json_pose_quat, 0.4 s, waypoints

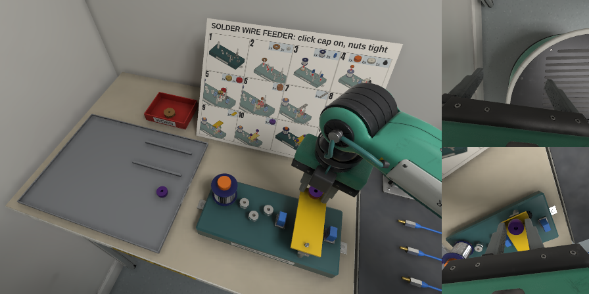R 527 -299 971, 0 0 -100, -37 -93 0, 34. L 185 246 433, 16 -1 -99, -20 -98 -2, 110. Camera 262 -185 1434, 58 16 -80, 22 -97 -3
{"right": {"position": [0.527, -0.299, 0.971], "rotation": [0.000, -0.982, 0.190, -0.002], "gripper": 0.034}, "left": {"position": [0.185, 0.246, 0.433], "rotation": [0.003, -0.992, 0.101, -0.078], "gripper": 0.110}}

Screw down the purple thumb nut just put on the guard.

{"right": {"position": [0.526, -0.300, 0.971], "rotation": [0.002, -0.984, -0.178, -0.002], "gripper": 0.000}}
